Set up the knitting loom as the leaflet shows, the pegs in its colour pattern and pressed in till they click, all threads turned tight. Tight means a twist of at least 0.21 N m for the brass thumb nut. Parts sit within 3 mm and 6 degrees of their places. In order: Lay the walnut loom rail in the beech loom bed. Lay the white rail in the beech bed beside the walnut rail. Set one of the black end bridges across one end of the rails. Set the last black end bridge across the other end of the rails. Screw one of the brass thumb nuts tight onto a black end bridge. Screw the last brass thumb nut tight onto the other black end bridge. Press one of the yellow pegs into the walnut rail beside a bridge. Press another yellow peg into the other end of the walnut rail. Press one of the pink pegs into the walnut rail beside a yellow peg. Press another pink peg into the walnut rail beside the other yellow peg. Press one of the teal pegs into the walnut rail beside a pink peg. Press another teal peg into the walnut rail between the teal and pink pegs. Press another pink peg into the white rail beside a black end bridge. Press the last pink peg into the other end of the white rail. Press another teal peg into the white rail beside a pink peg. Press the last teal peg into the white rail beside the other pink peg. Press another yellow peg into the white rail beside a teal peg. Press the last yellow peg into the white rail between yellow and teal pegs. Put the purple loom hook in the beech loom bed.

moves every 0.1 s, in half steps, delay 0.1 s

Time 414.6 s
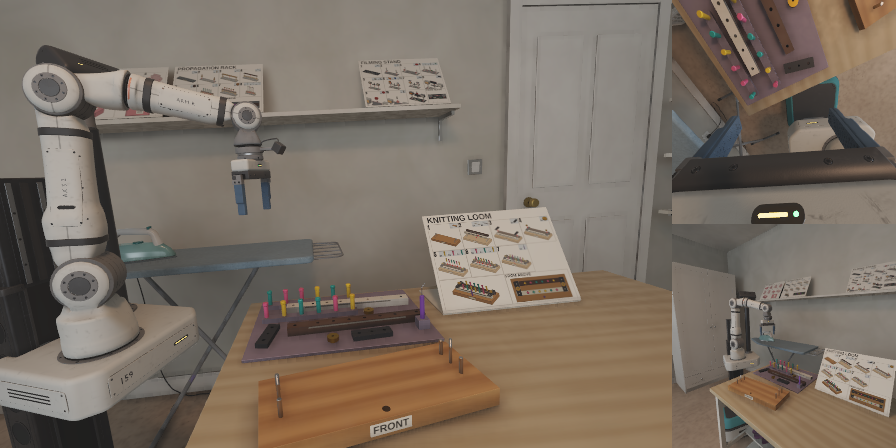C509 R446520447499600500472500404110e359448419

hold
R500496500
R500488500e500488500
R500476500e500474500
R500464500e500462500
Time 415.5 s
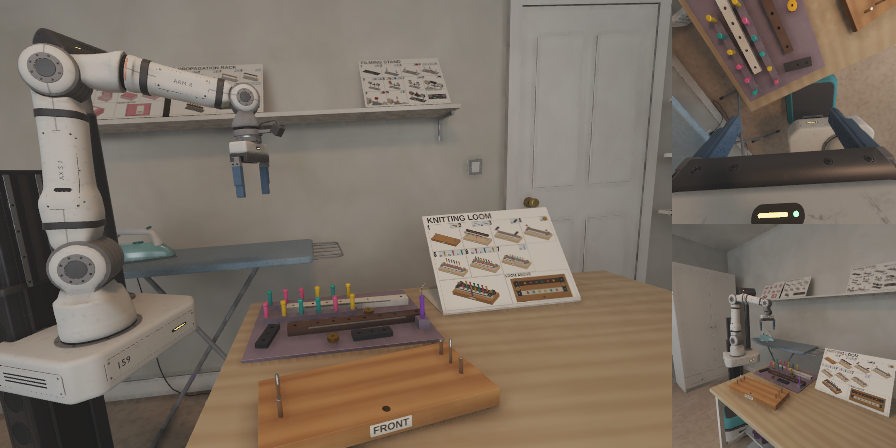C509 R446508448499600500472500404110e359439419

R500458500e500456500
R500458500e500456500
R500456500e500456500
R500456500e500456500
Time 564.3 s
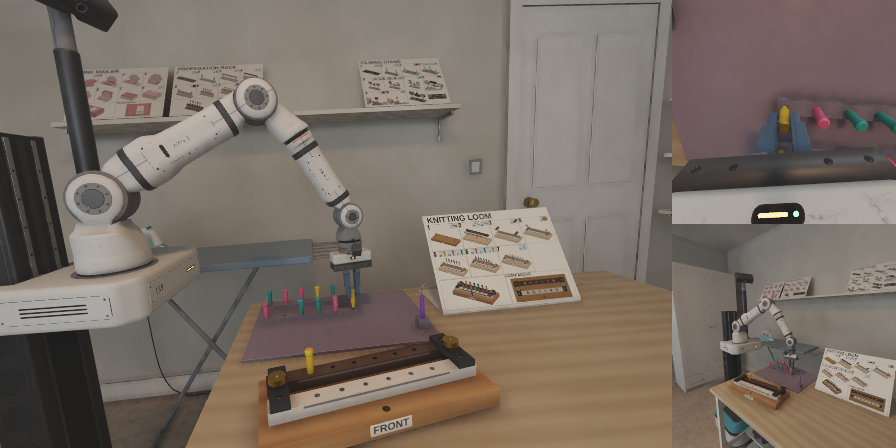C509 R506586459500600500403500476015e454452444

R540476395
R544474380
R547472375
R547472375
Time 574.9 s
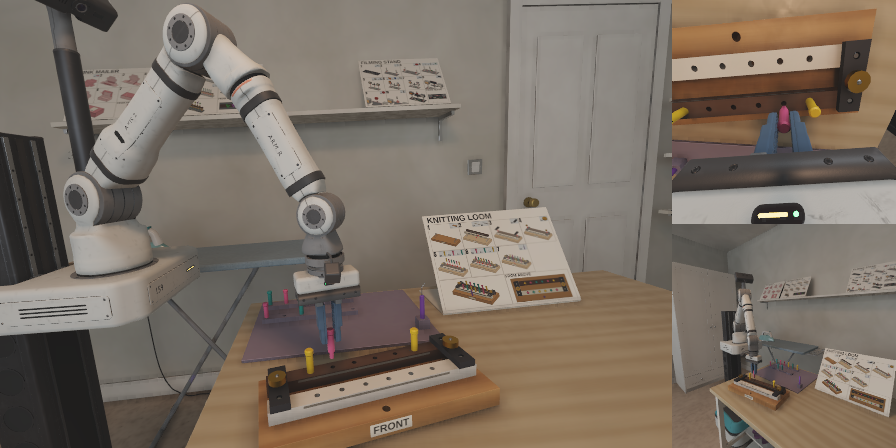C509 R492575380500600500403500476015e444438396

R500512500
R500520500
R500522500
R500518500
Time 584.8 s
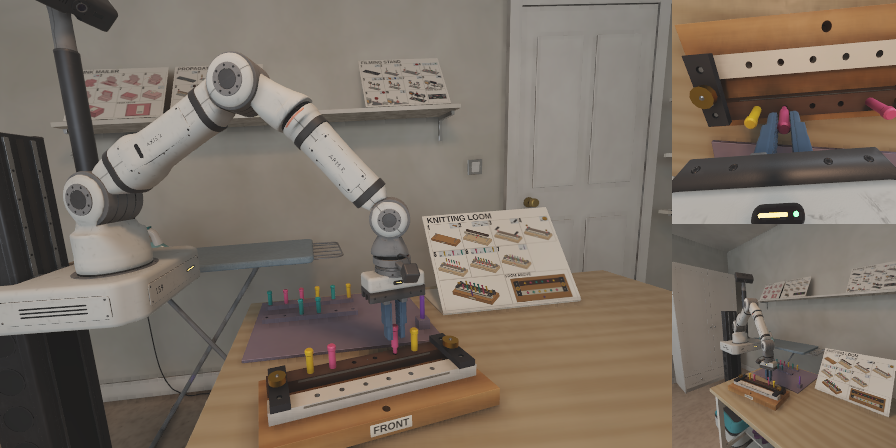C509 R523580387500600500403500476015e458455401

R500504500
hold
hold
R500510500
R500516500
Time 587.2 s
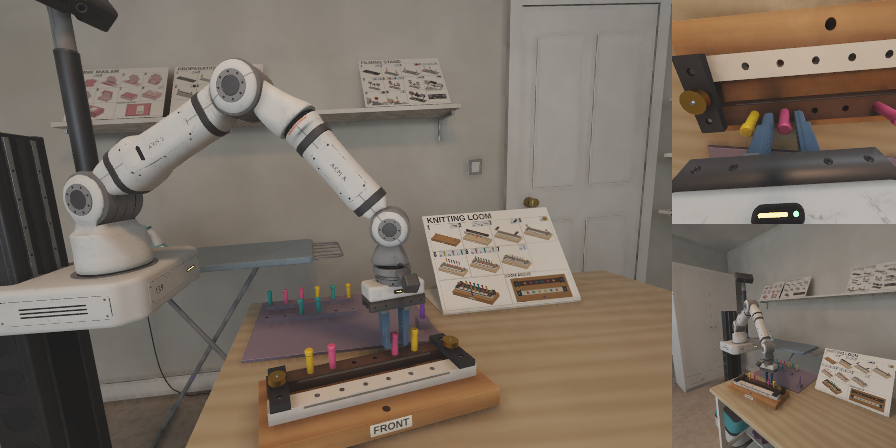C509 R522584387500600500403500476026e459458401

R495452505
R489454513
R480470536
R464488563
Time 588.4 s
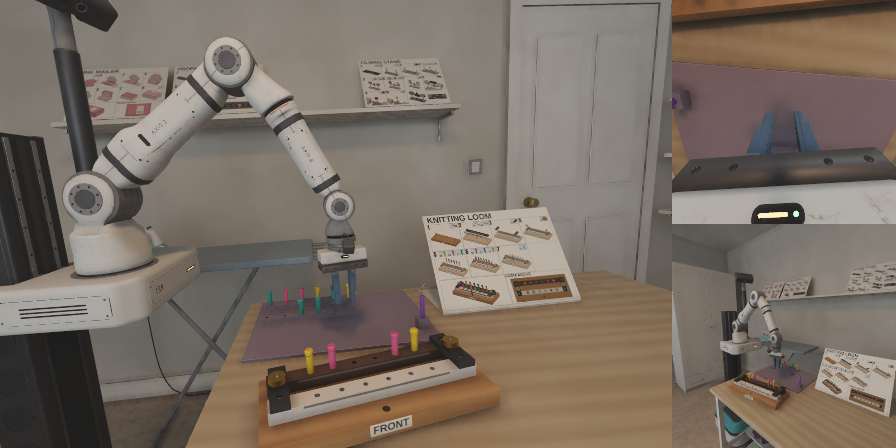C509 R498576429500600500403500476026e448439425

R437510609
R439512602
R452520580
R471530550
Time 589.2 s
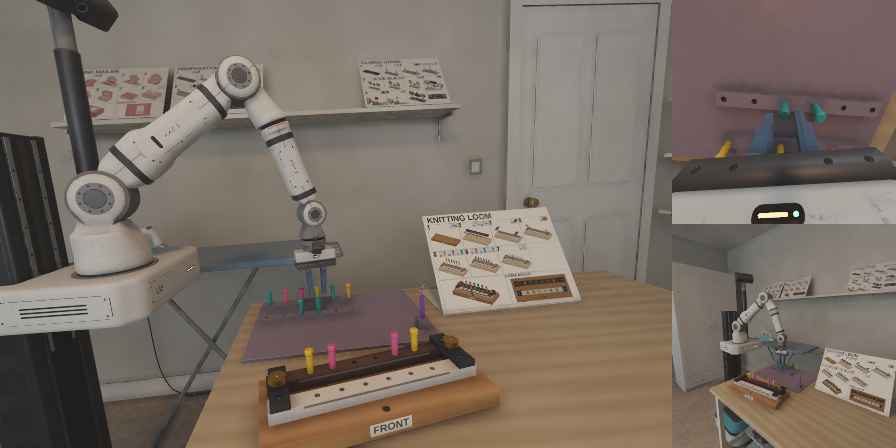C509 R481583458500600500403500476026e444439446

hold
R500518500
R500536502
R500544502
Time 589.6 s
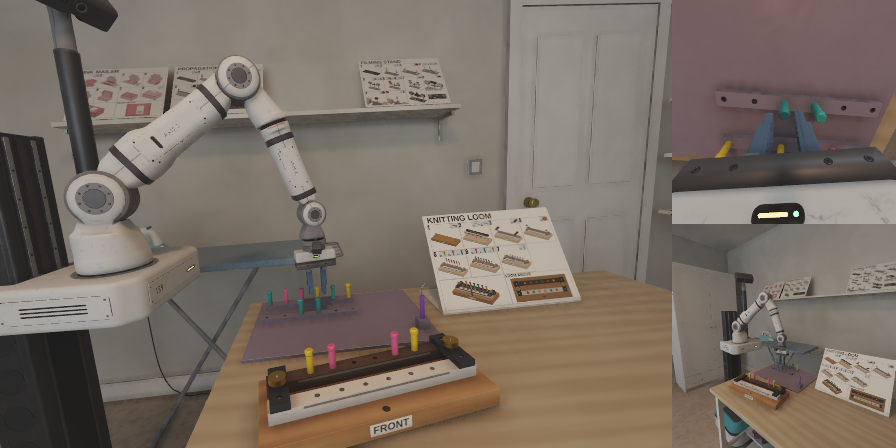C509 R481584458500600500403500476026e445440446

R500536500
R498520500
R500506500
hold
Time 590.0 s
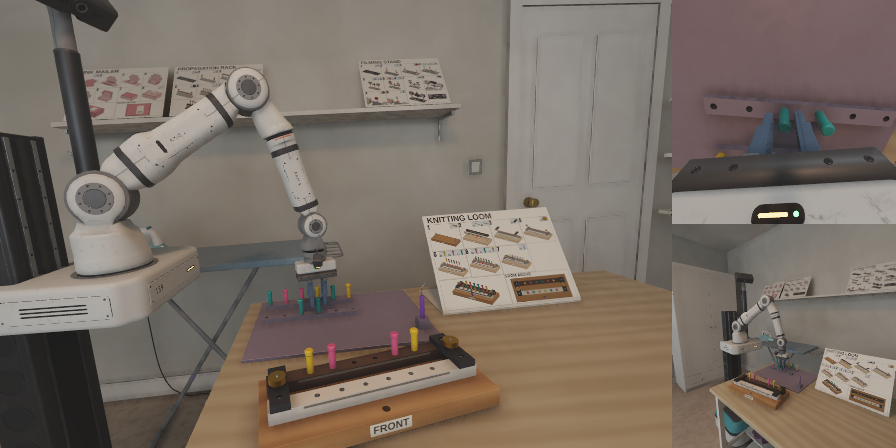C509 R481591458500600500403500476026e449446447

R500500498500500500475
hold
hold
hold
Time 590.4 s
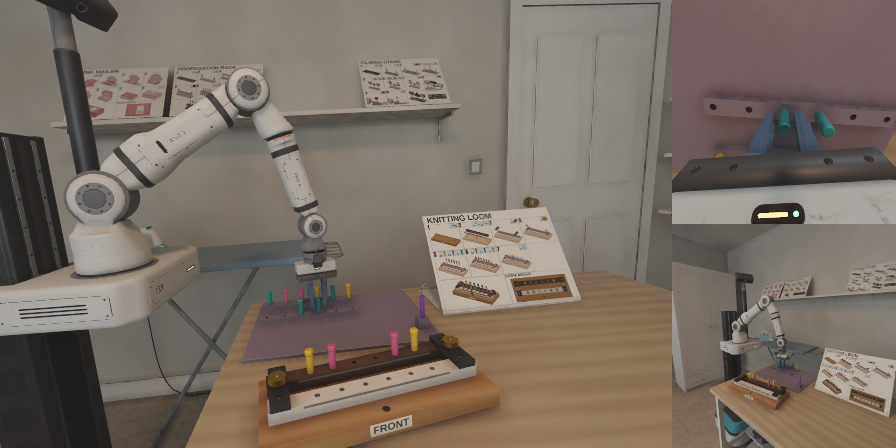C509 R481592458500600500403500476020e449446447

hold
hold
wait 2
R500476500
R500456494
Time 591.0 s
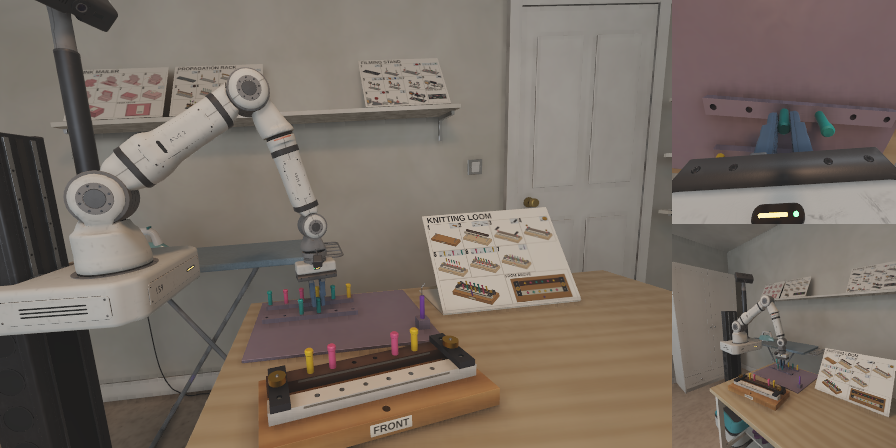C509 R481591458500600500403500476015e449446447

R508450467
R517458436
R528468404
R534474382
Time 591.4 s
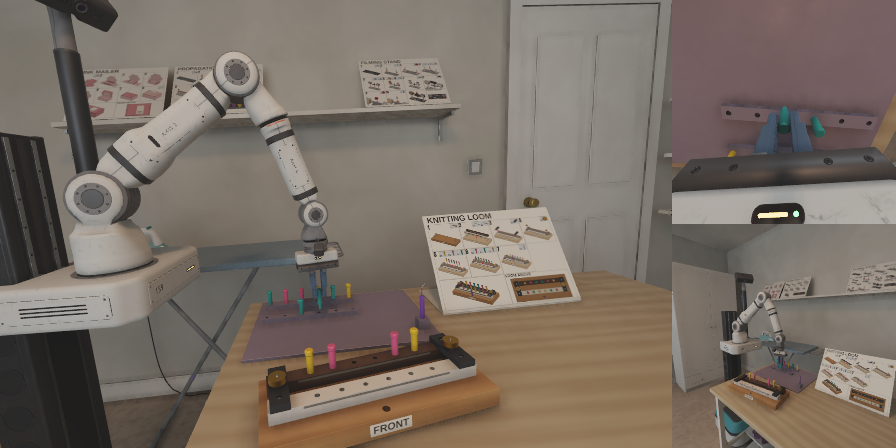C509 R483582449500600500403500476015e445439441

R536478371
R535478369
R535476369
R538476371
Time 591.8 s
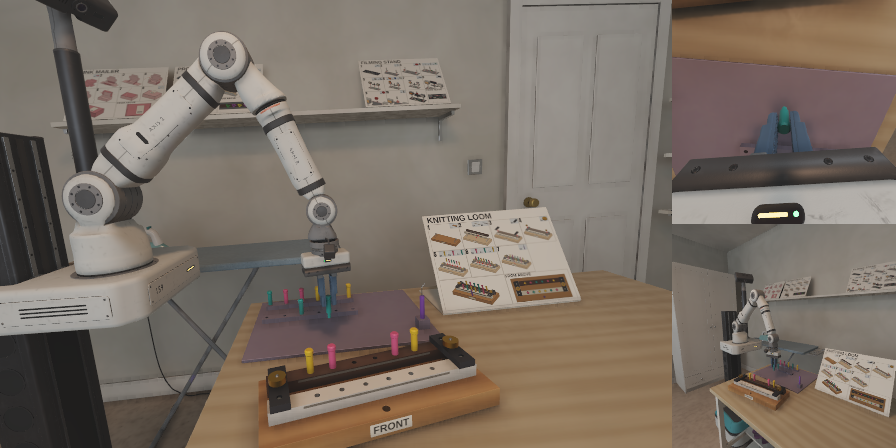C509 R491577423500600501403500476015e446436424

R536478371
R534480372
R533482378
R530488391
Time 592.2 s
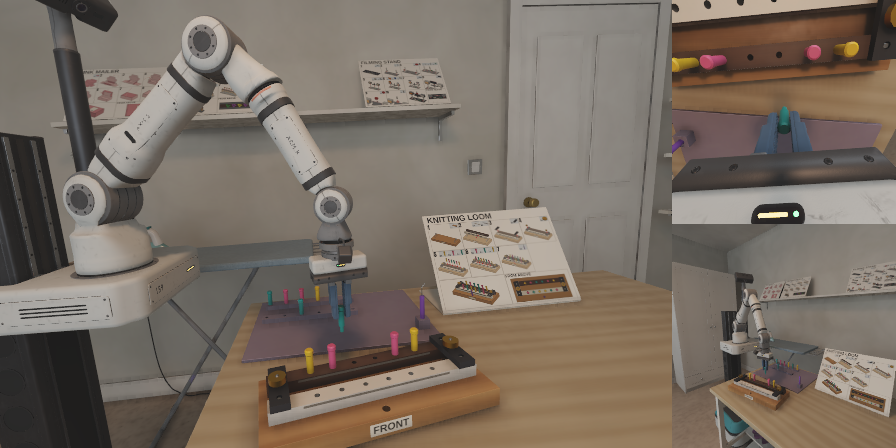C509 R498573396500600501403500476015e446437408

R522506422
R512522456
R506520482
hold
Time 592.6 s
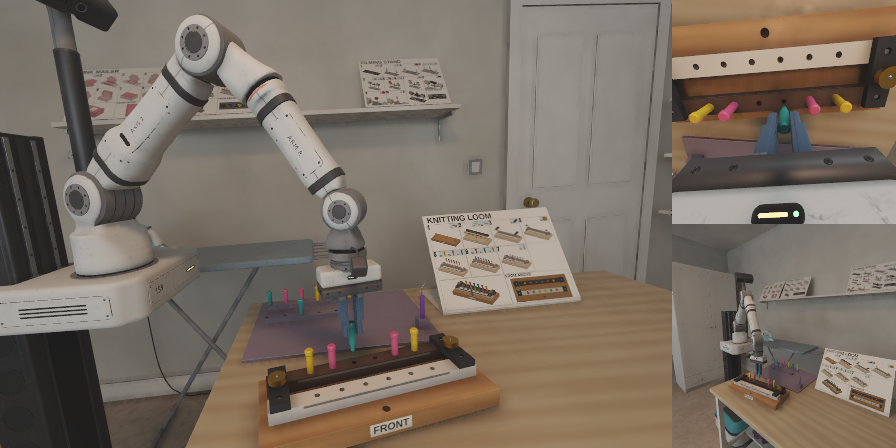C509 R502575382500600501403500476015e447441398

hold
hold
hold
R500506500
R498514500
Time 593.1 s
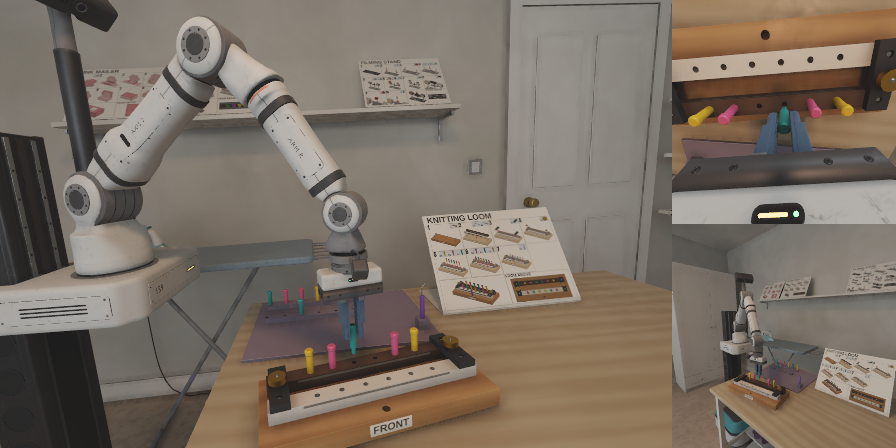C509 R502575382500600500403500476015e448442398

R498520500
R500522500
R500520500
R500516500
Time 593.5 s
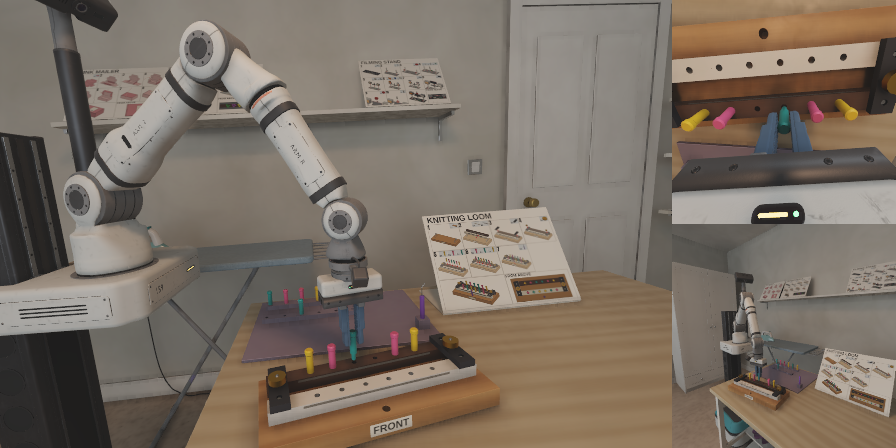C509 R502579382500600500403500476015e449444397

hold
hold
hold
R500510500
R500518500
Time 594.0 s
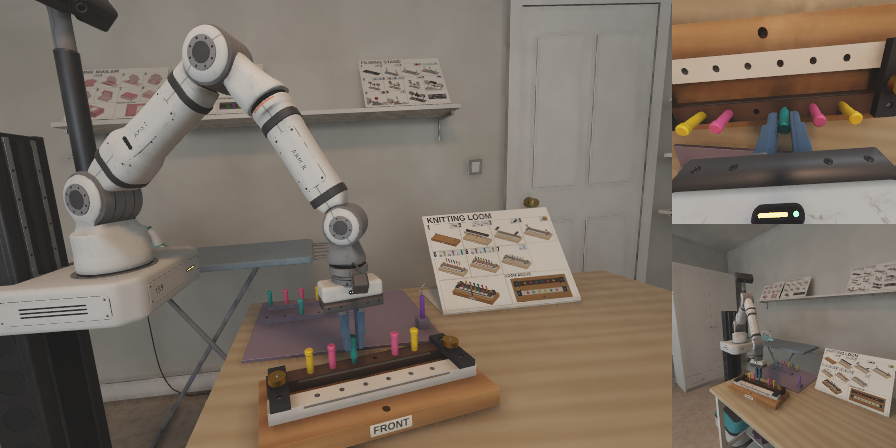C509 R502580382500600500403500476015e450445397

R500520500
R500518500
R500520500
R500520500
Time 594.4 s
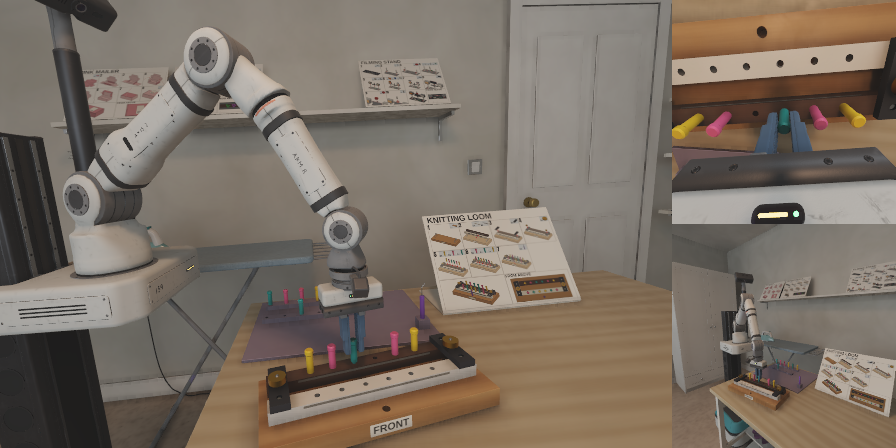C509 R502582382500600500403500476015e451447397

hold
hold
R500510500
R500504500
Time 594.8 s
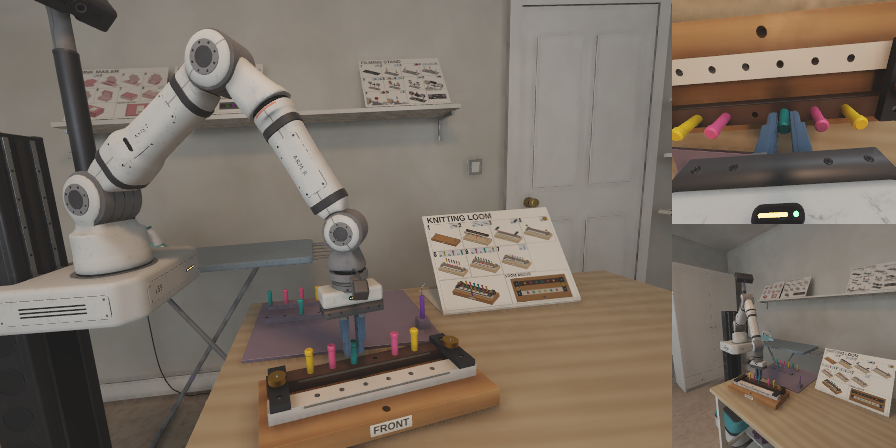C509 R502583382500600500403500476015e452447397

R500502500
hold
hold
R500502500500500500511
hold
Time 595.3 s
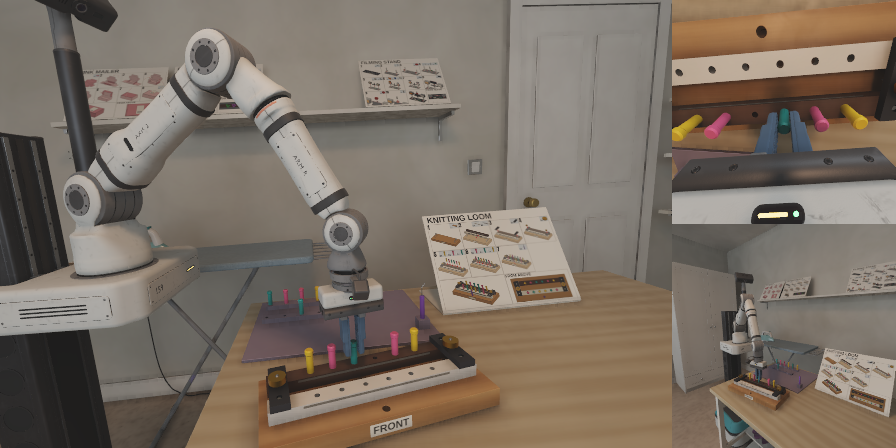C509 R502583382500600500403500476015e451447397

hold
R500500500
R500486500
R498462500
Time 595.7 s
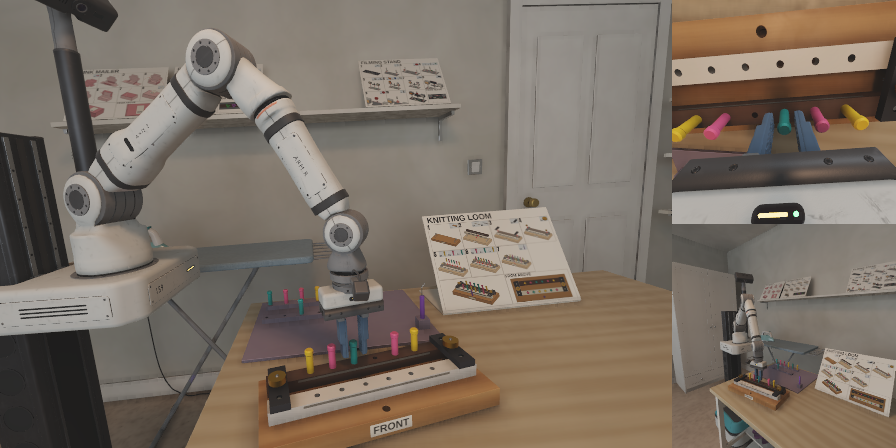C509 R502583382500600500403500476026e451447397

R493450514
R483456537
R471474565
R461492590
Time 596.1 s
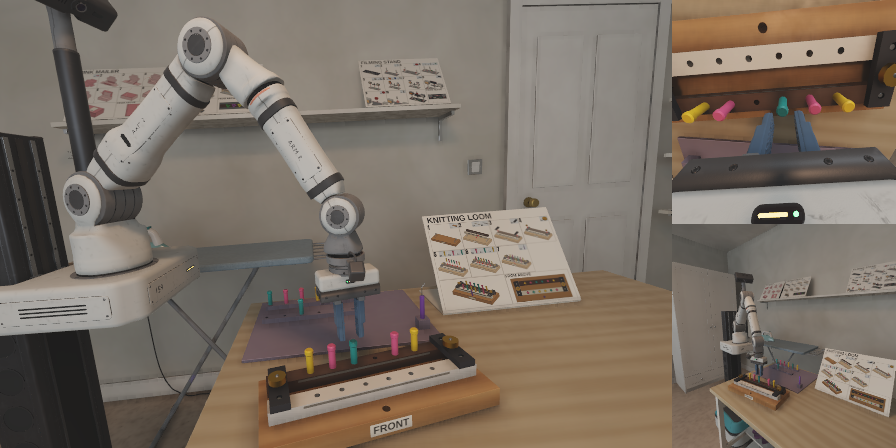C509 R500575385500600500403500476026e447441399

R454502602
R451506607
R453506607
R453508607
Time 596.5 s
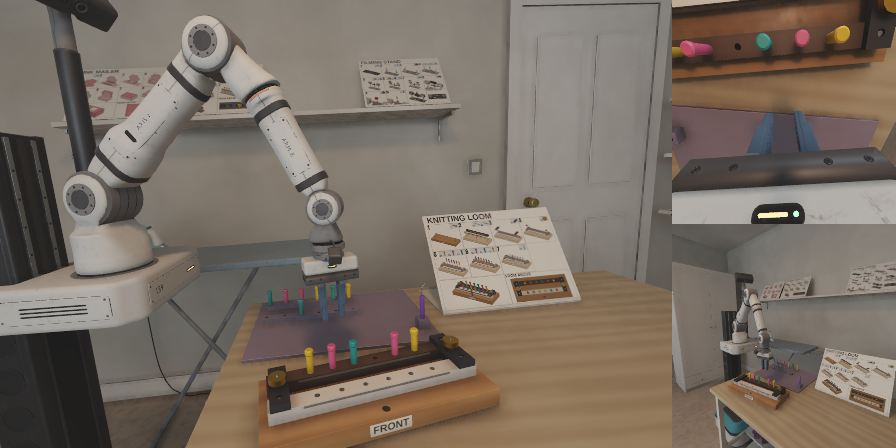C509 R492575405500600500403500476026e445435411

R453508607
R451508607
R453506607
R453506607
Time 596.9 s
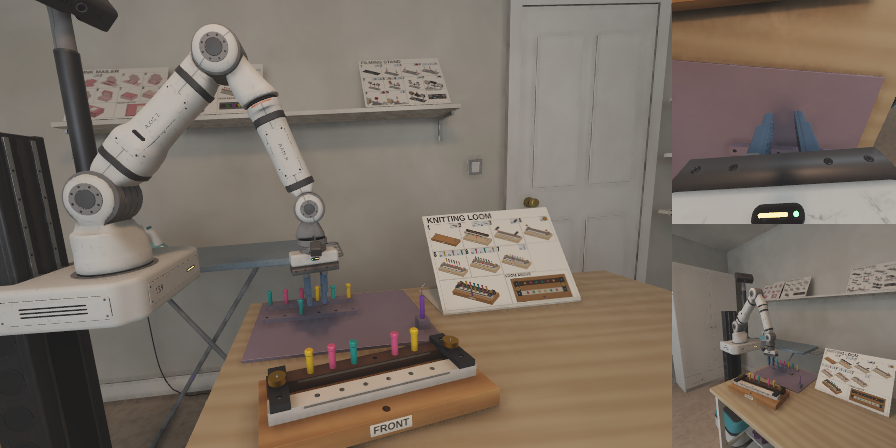C509 R482576428500600500403500476026e442433425

R453508607
R454512604
R462520586
R475530556
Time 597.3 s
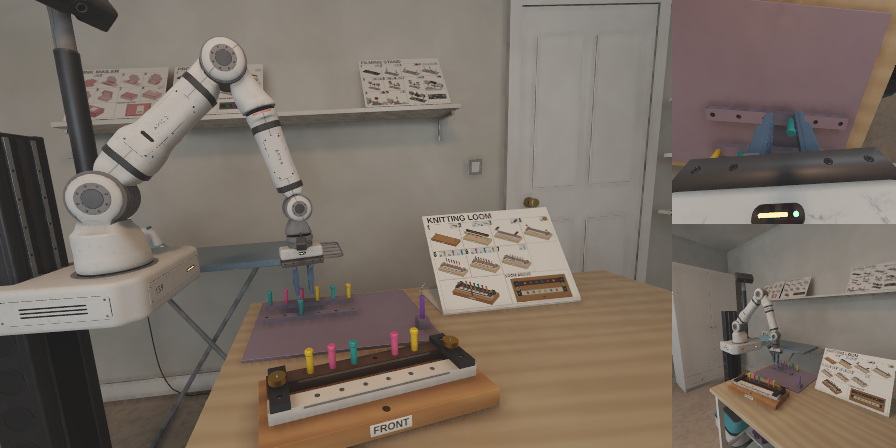C509 R472578450500600499403500476026e439432440

R486530528
hold
R499504502
hold
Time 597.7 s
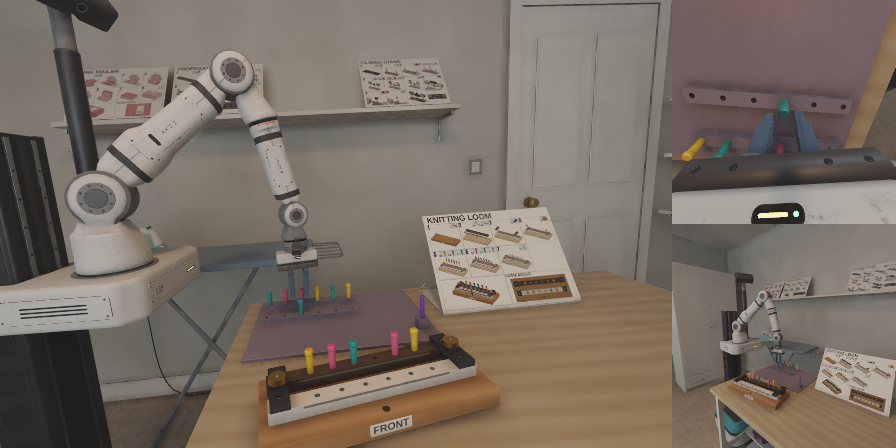C509 R468583458500600500403500476026e440436447

hold
R501518498
R501534498
R501542498
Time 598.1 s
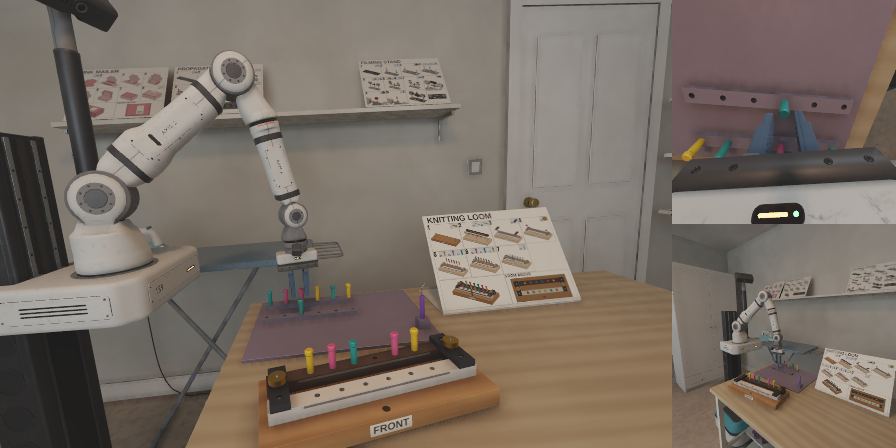C509 R468584458500600500403500476026e441437447

R502536500
R500522500
hold
hold
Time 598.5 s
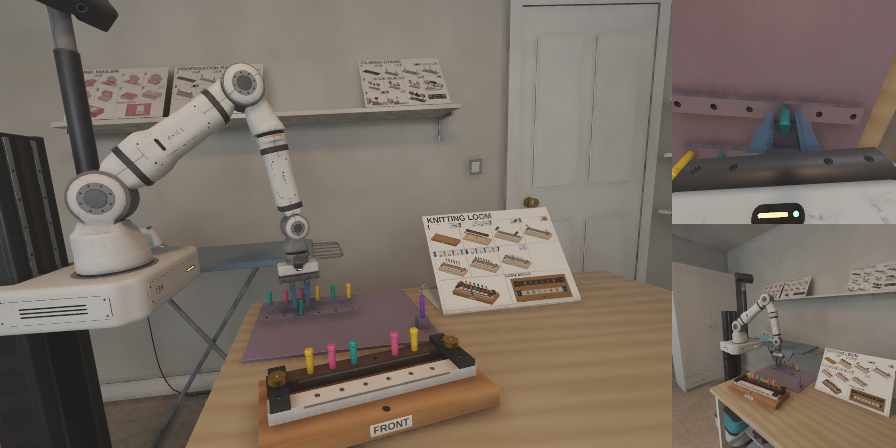C509 R469592457500600500403500476026e446443449

R498498500500500500475
hold
hold
hold
hold
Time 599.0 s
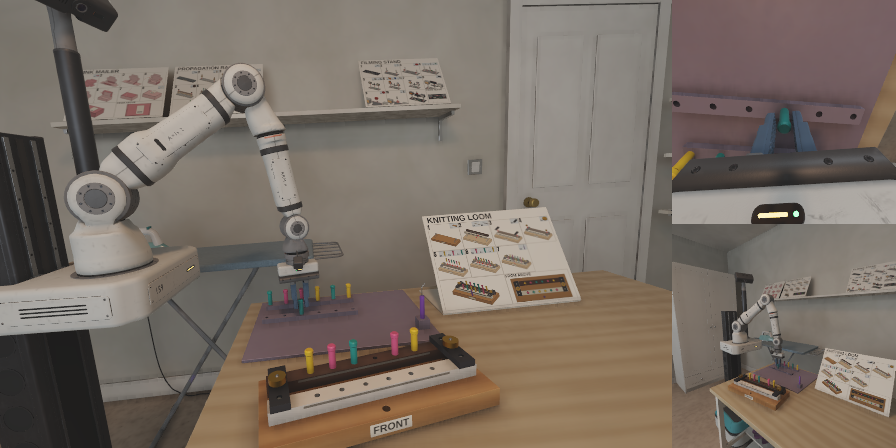C509 R468592457500600500403500476016e446443449

hold
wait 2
R500478500
R501458498
R507454486
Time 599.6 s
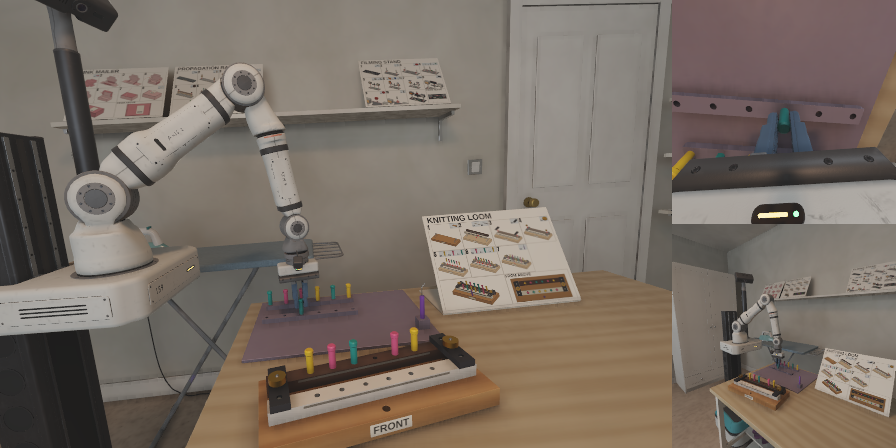C509 R469590457500600500403500476015e445442449

R517464469
R536472439
R553476415
R562480396
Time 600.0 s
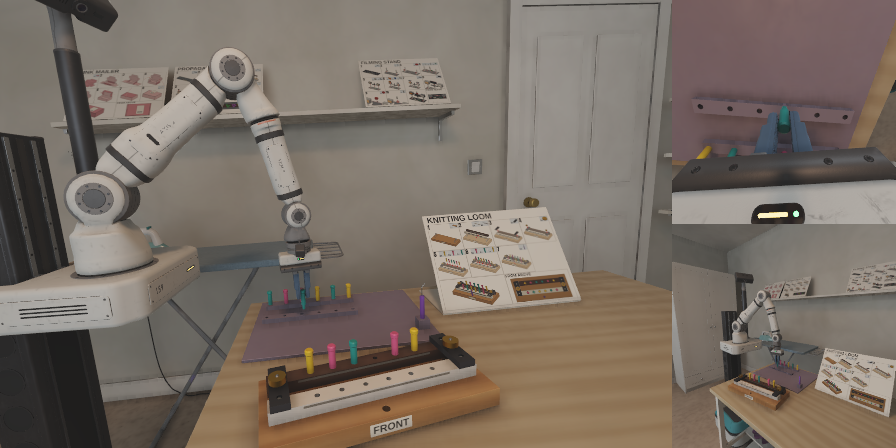C509 R472582451500600500403500476015e442436442

R565480391
R567480388
R567480388
R568480386
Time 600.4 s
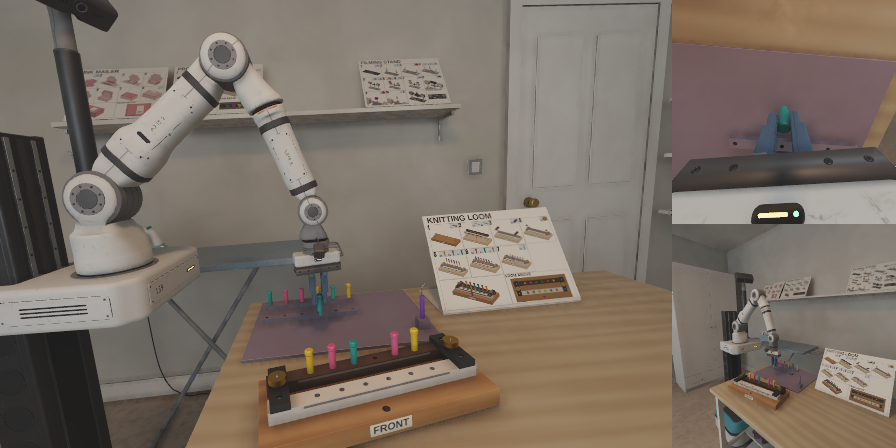C509 R486578429500600501403500476015e445435425

R568480386
R567478388
R565478391
R562484396
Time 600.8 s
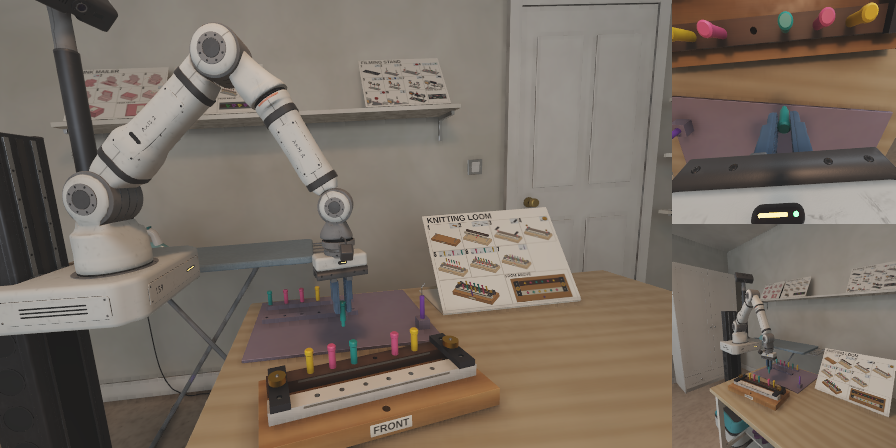C509 R500574405500600501403500476015e447438411

R557492407
R539510434
R522522464
R509520485
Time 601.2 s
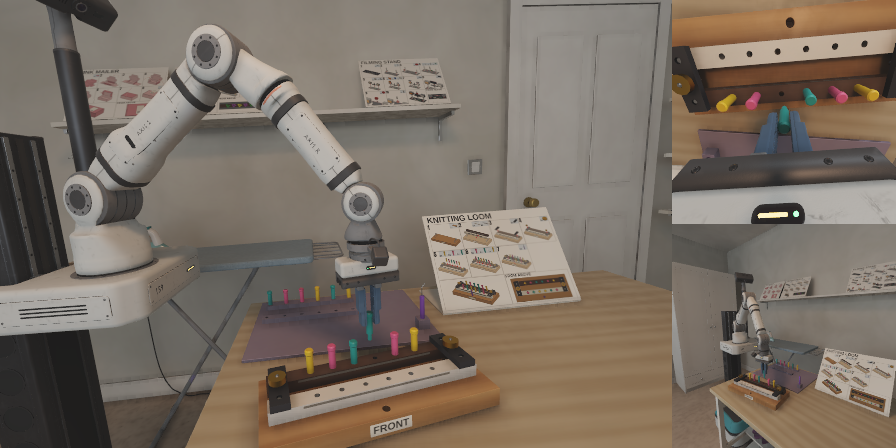C509 R511572386500600501403500476015e450444401

hold
hold
hold
hold
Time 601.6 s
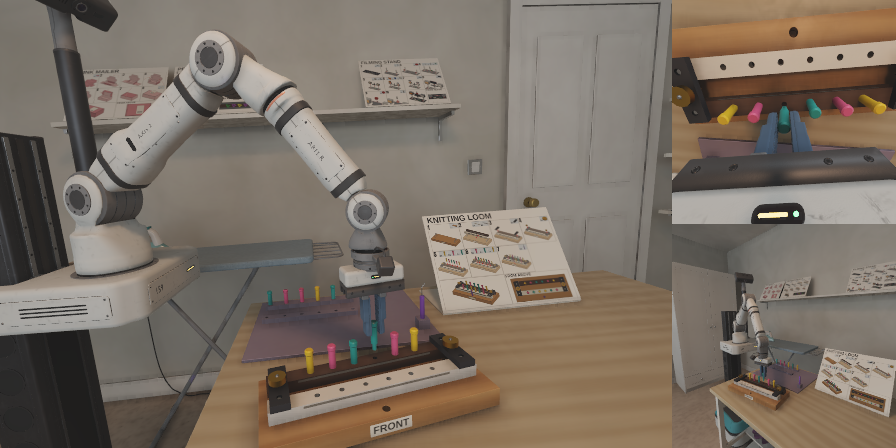C509 R512575384500600500403500476015e452447400

R500506502
R500512502
R500520502
R500522500
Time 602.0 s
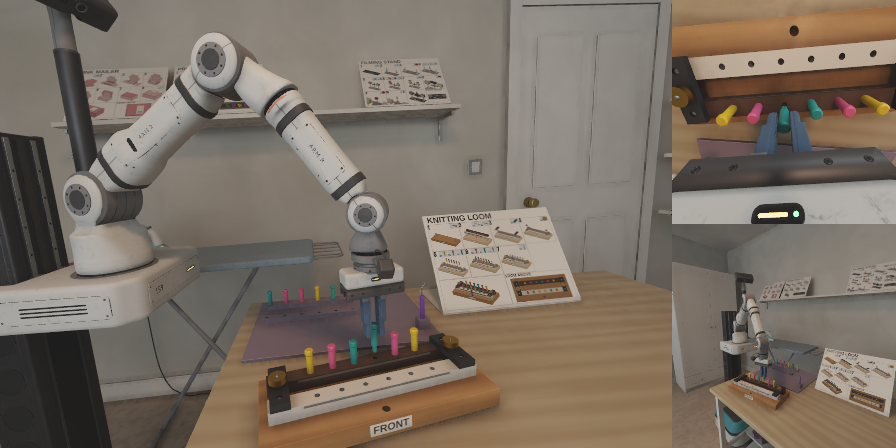C509 R512577385500600500403500476015e452448400

R498520500
R500514500
R500508500
hold
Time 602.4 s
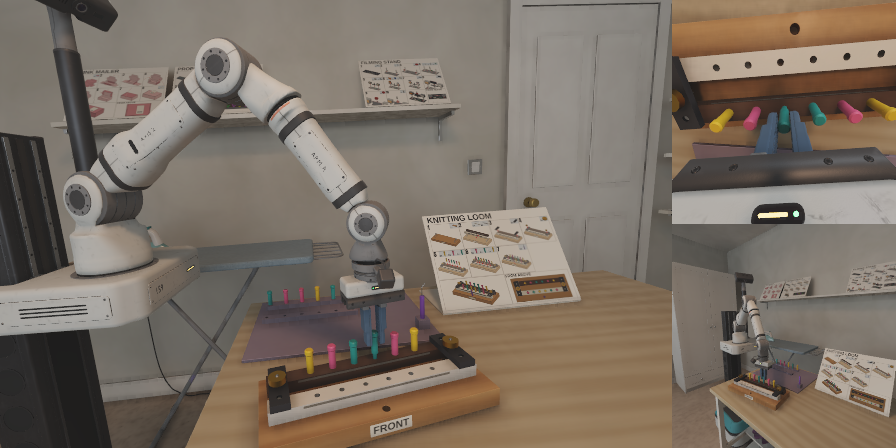C509 R512580385500600500403500476015e454450399

hold
hold
R500510500
R500516500
R500520500
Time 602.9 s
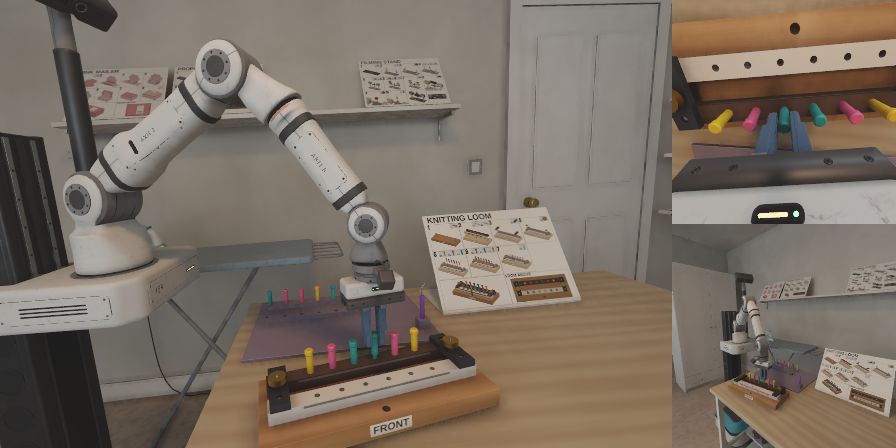C509 R512581385500600500403500476015e454451399

R500518500
R500520500
R500520500
R500514500
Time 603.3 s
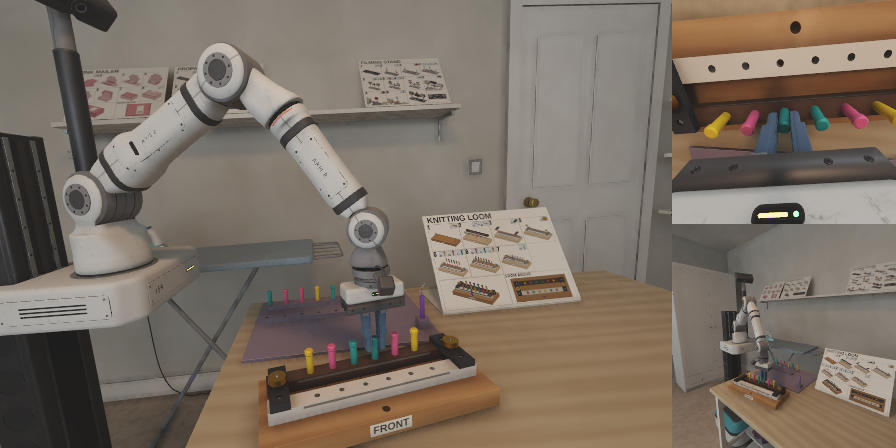C509 R512583385500600500403500476015e455452399

hold
R500508500
R500502500
hold
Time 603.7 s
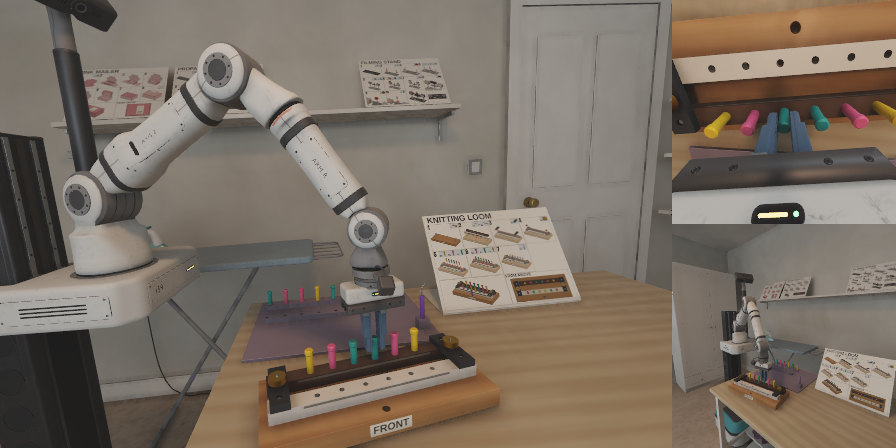C509 R512583385500600500403500476015e455452399

hold
R500500500
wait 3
R500500500500500500511
hold
hold
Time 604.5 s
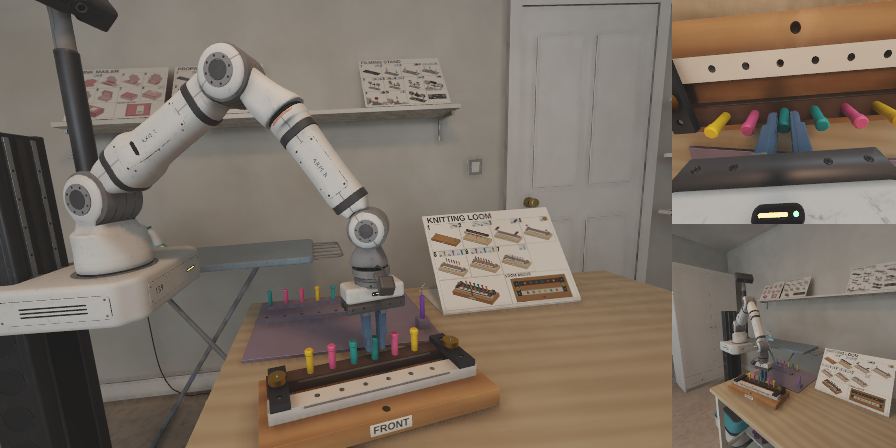C509 R512583385500600500403500476015e455452399

hold
R500498500
R500480500
R499458502
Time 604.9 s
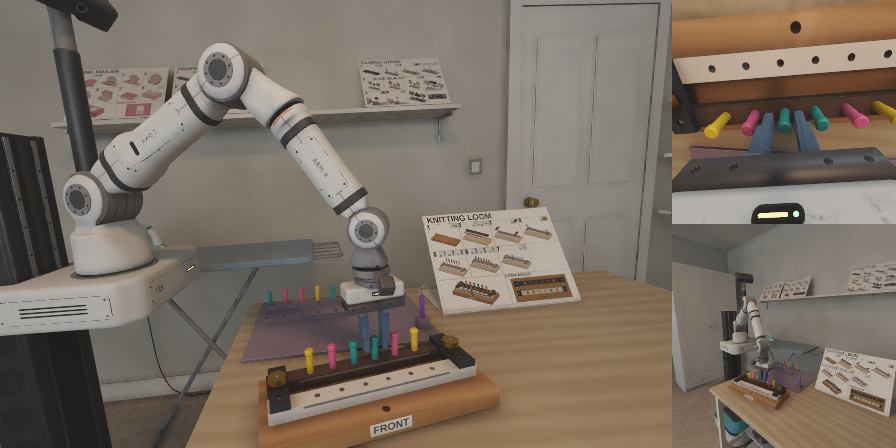C509 R512583385500600500403500476026e455452399

R493450512
R486460526
R473478556
R460494588
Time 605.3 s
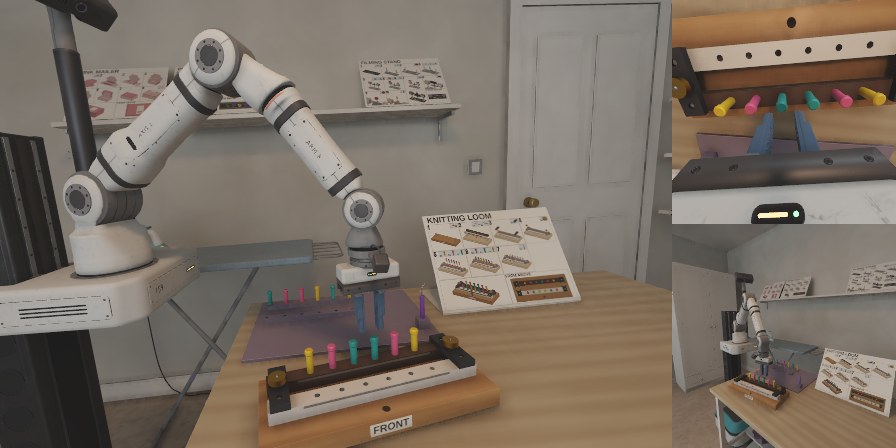C509 R510574388500600500403500476026e451445401

R448502612
R442506622
R439506625
R439506625
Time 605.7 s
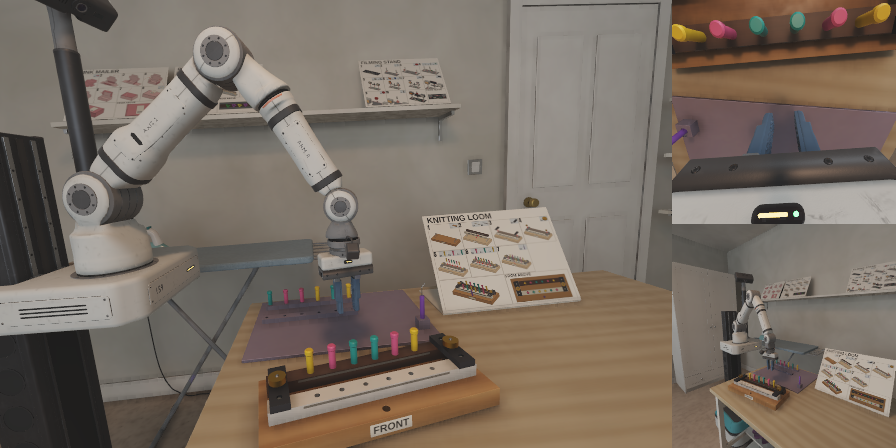C509 R500575412500600500403500476026e448439413

R439506627
R441506626
R439508627
R439506627
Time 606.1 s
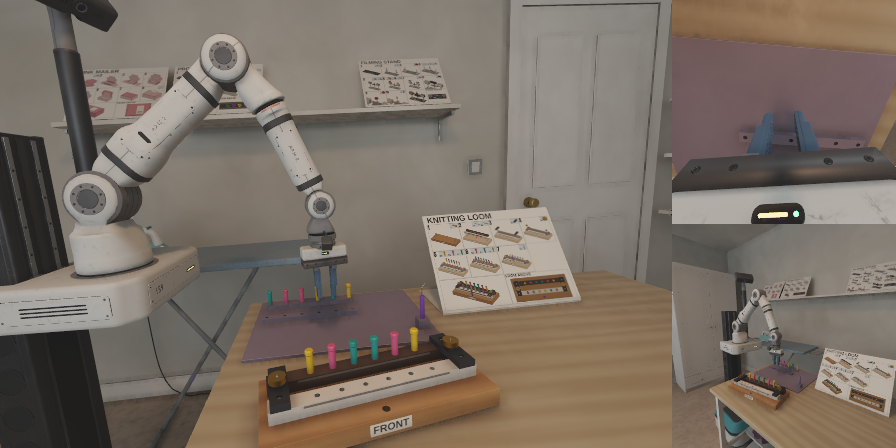C509 R487576438500600499403500476026e444435429

R439506627
R441506624
R442508622
R444512615
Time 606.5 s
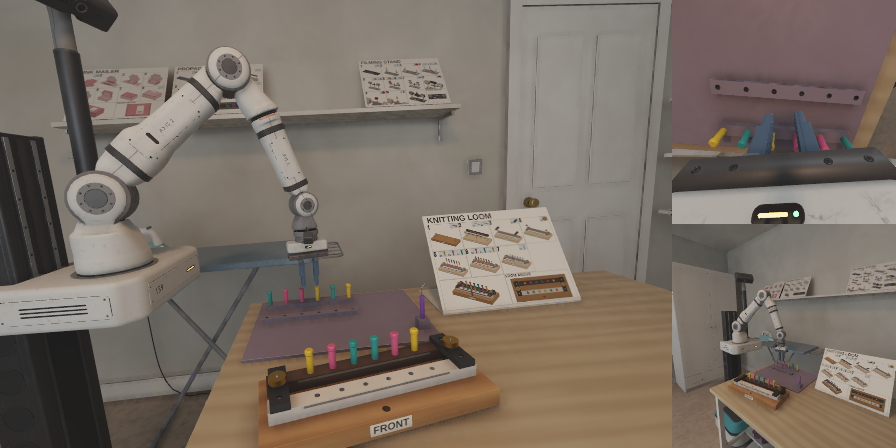C509 R474577464500600499403500476026e438434447

R458522587
R476532551
R491528523
hold
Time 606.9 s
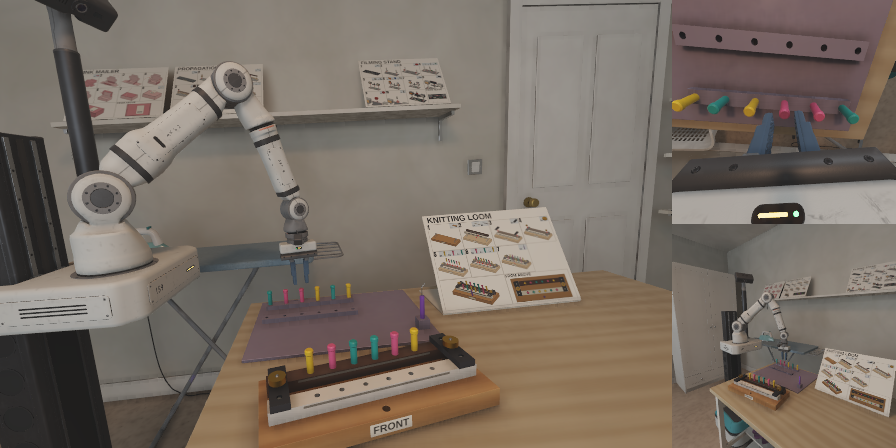C509 R467582480500600499403500476026e435437460

hold
hold
hold
hold
R500518498
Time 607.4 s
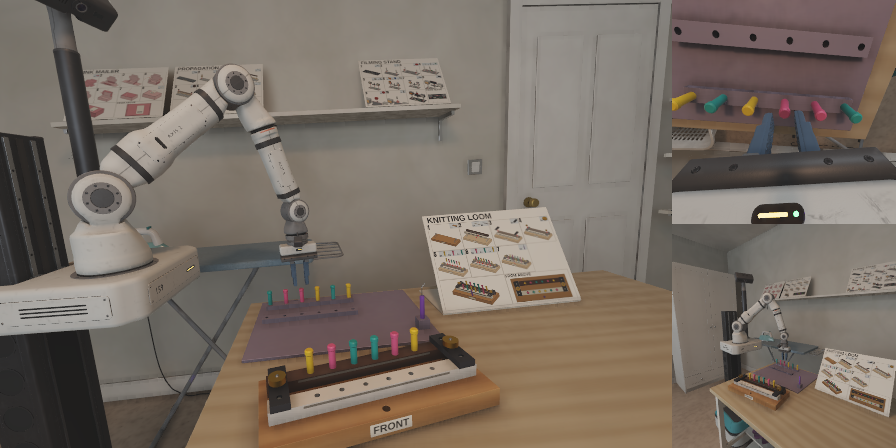C509 R467583480500600500403500476026e436438461

R500536498
R500544498
R500536500
R500520498
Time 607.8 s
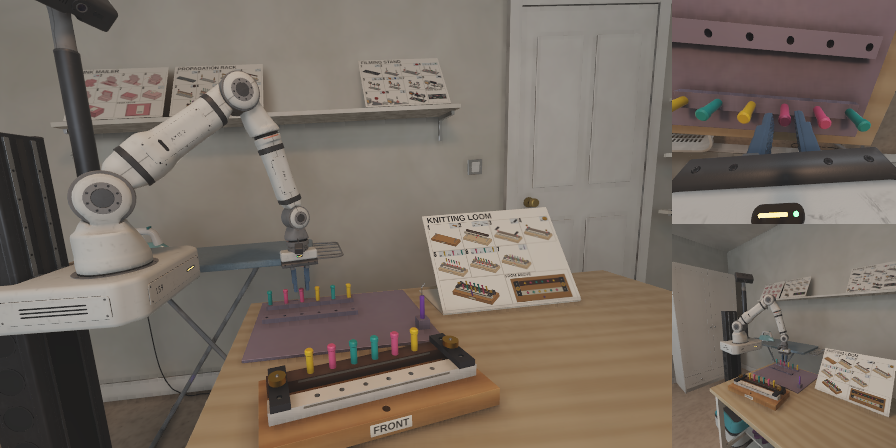C509 R467589480500600500403500476026e439443462

R500508500
hold
R498500500500500500475
R500498500
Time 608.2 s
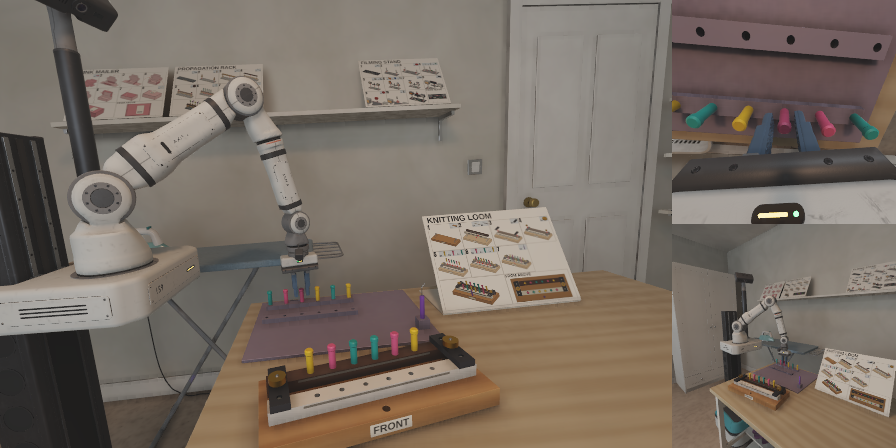C509 R467592480500600500403500476026e440445463

hold
hold
hold
hold
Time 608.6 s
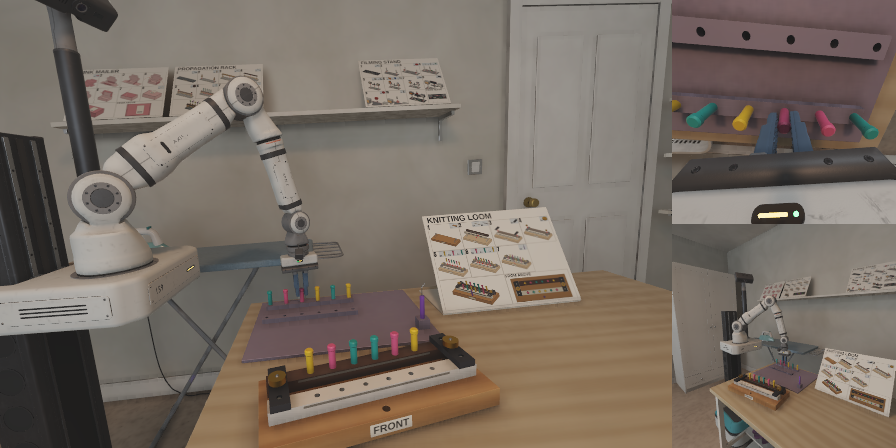C509 R467592480500600500403500476015e440445463

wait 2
R500474500
R500450494
R503442470
R507450438
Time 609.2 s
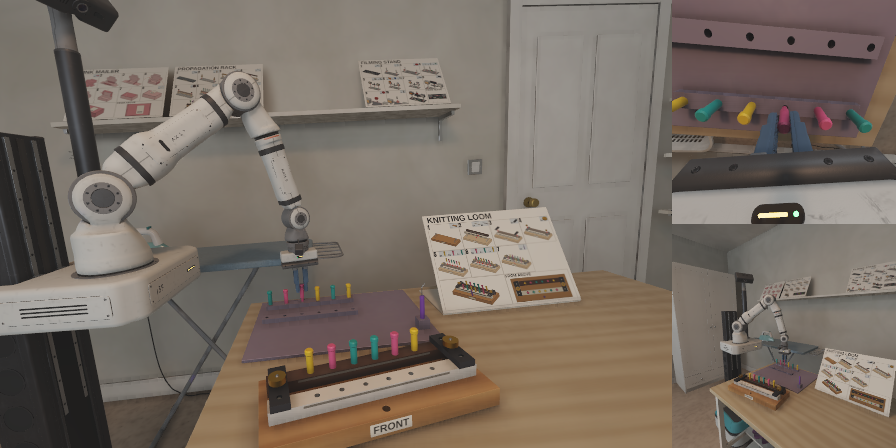C509 R467587479500600500403500476015e438441461

R517462405
R521472379
R520478367
R521478363
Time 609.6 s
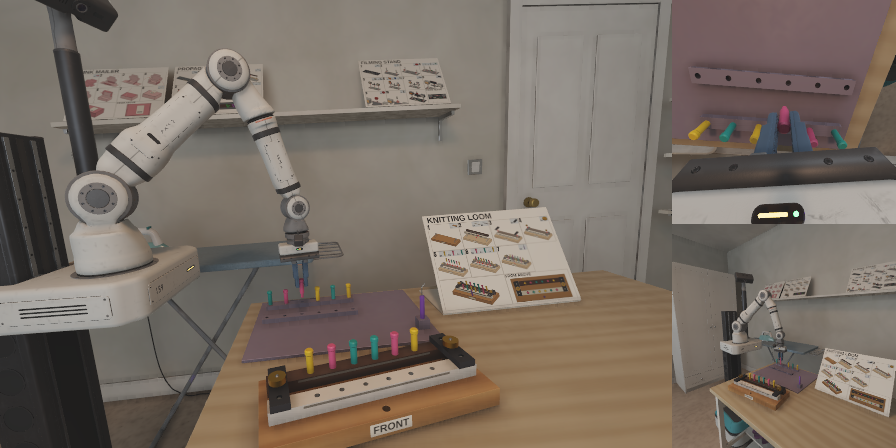C509 R470578461500600500403500476015e437433448

R522476365
R521476363
R522476365
R522478365
